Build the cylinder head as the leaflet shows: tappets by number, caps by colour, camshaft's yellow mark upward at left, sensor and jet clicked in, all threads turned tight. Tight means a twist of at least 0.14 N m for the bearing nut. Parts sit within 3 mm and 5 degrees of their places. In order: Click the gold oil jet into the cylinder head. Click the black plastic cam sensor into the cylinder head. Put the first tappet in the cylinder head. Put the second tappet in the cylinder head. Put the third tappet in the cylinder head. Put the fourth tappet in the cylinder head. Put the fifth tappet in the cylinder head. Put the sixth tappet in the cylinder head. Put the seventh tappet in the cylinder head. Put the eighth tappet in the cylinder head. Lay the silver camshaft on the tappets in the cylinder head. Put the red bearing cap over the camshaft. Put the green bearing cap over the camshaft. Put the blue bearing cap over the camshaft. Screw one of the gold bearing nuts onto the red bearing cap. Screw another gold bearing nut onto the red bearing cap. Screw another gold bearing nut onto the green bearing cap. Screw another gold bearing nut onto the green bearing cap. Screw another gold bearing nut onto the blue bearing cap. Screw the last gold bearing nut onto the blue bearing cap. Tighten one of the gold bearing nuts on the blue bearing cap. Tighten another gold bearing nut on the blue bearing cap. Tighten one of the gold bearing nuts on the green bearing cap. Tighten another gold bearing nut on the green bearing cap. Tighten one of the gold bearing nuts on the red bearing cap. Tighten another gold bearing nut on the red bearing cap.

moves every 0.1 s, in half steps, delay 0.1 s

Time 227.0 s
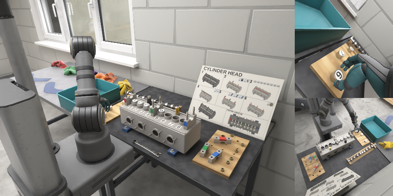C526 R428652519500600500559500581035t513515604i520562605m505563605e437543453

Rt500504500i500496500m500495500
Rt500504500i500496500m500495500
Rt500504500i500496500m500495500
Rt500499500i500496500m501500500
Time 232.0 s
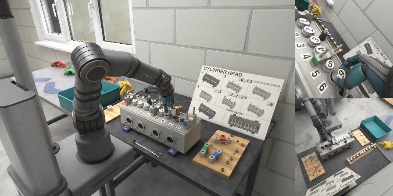C526 R518621467500600500544500590025t513520604i520557605m506557605e460540392

R502512502
R500512500
R500512500
R502512500
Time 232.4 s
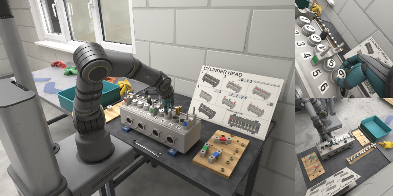C526 R518623467500600500544500590025t513520604i520557605m506557605e461540392

R502512500
R502510500
hold
hold
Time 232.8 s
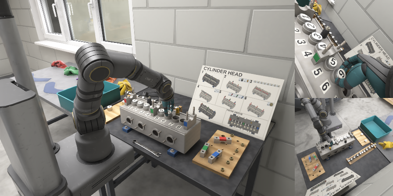C526 R518625467500600500544500590025t513520604i520557605m506557605e463540393

R500500500
hold
hold
R502500500500498500500t500512498i499494499m499494499
Rt500504500i500498500m500498500
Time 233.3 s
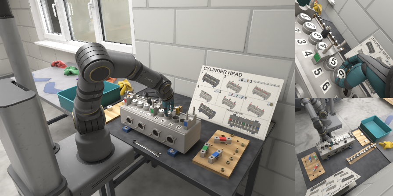C526 R518625467500600500544500590025t513520604i520557605m506557605e463540393

Rt500499500i500501500m500501500
R502498500i500501500
R500486500t500498500i500502500m500502500
R500466502t500498500i500502500m500503500
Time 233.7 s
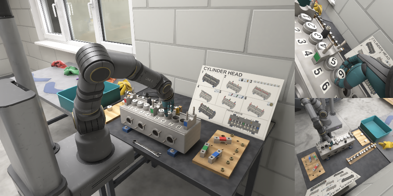C526 R519625467500600500543500590029t513518604i520559605m506559605e463540392

R494434506t500495500i500506500m500507500
R487408515500498500500t500491500i500510500m500511500
R466398531500496500500
R445404548500492502500
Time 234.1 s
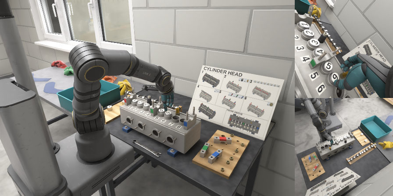C526 R517612469501600500543500590043t513511604i520567605m506567605e456539391

R423430568500492502500
R410458579500490502500
R402482585500490500500e488488523
R400494588500490500500e494488531
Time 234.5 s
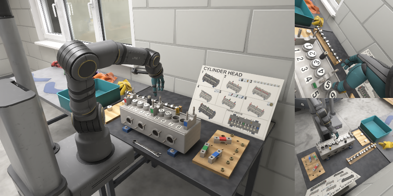C526 R505601479500600500539500592050t513508604i520570605m506571605e452537393

R400498588500490500500
R398500588500490502500
R398500588502490502500
R400500588502490502500
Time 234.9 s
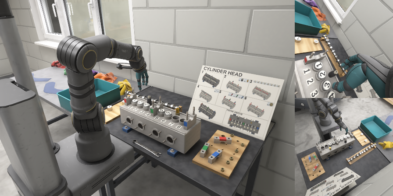C526 R484600496500600499533501595050t513508604i520570605m506571605e449534402

R400500588502490500500
R400500588500490500500
R400502588500488500500
R400502588502488502500
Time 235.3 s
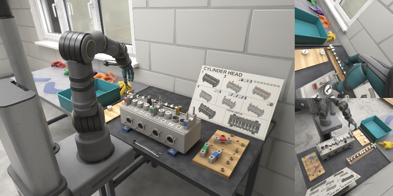C526 R466600512501600499527501596050t513508604i520570605m506571605e446532414

R402510587502490502500
R402520585502490502500
R408542581500490500500
R415562572502490500500
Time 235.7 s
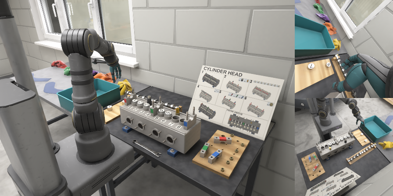C526 R447603528500600499520501598050t513508604i520570605m506571605e441533429

R432588559502490500500
R449606546502490502500
R470622528500490502500
R483626517500492500500
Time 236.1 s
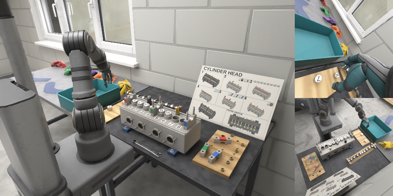C526 R435619539500600499514501599050t513508604i520570605m506571605e436538444

R494616506502494500500
R500600502
R504570498
R504546498
